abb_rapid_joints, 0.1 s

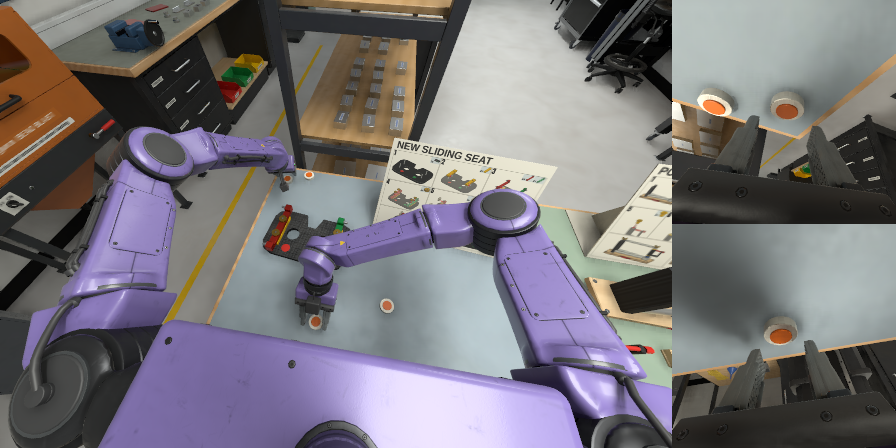R joints 86 2 66 104 92 73 73, 203 81 45, -50 2 -87, -5 -100 0, 47. L joints 101 23 32 63 -72 -34 66, 710 301 45, 49 11 -87, -22 98 0, 56. Torso joints 825. Base. Head 9 58. Camera 118 11 676, 52 8 -85, 16 -99 0
T_ROB_R: MoveAbsJ [86.1,1.8,65.8,104.0,92.1,72.8,73.3], vmax, fine, tool0;
T_ROB_R: g_MoveTo 46.8;
T_ROB_L: MoveAbsJ [101.4,23.2,31.8,63.1,-72.3,-33.7,65.7], vmax, fine, tool0;
T_ROB_L: g_MoveTo 56.2;
Set_torso [824.6];
Set_base [0.0,0.0,0.0];
Set_head [9.0,58.1];

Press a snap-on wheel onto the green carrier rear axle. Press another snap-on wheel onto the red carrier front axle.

T_ROB_R: g_MoveTo 65.7;
T_ROB_L: MoveAbsJ [101.4,23.3,31.8,63.1,-72.2,-33.7,65.6], vmax, fine, tool0;
T_ROB_L: g_MoveTo 61.1;
